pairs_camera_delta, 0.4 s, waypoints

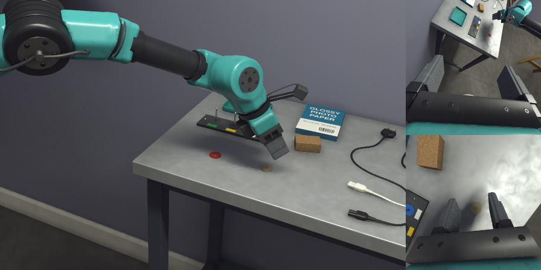R 157 21 1080, 47 72 51, 22 46 -86, 49. L -276 -423 1300, 74 67 -7, -25 17 -95, 94. Camera 608, 4 -87 -49

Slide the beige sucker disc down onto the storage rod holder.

R: position x=+0 y=+9 z=+5 rotation rx=+1.2 ry=-0.5 rz=+2.9 | L: position x=+0 y=+0 z=+0
